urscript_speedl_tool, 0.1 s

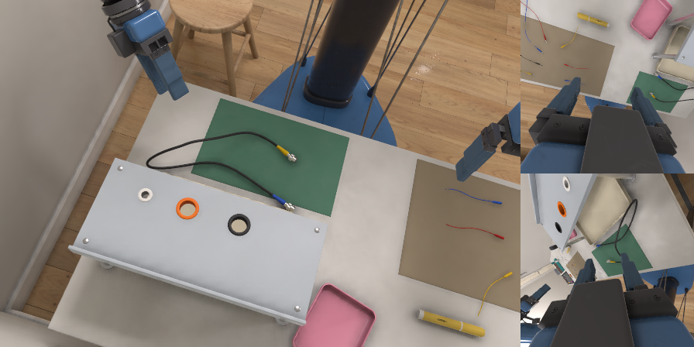R -90 618 410, 42 77 -48, -51 64 57, 49. L 388 536 235, -6 98 -17, -98 -3 19, 94. Camera 1613, 9 92 39, 100 -9 0

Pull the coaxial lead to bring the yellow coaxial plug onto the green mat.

halt
